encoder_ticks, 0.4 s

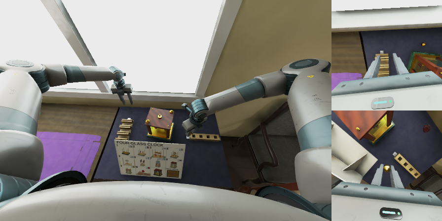R joints 87 29 -123 125 -113 64 -112, 432 -126 981, 0 0 -100, 56 -83 0, 25. L joints 85 42 -113 82 90 -63 -133, 657 332 977, -1 0 -100, 11 -99 0, 46. Torso joints 920. Base. Camera 130 6 1635, 58 4 -81, 7 -100 0
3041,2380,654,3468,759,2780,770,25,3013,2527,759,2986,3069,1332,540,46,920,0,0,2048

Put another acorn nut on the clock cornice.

3128,2252,698,3419,905,2780,480,15,3011,2527,759,2984,3068,1335,540,46,922,0,0,2048
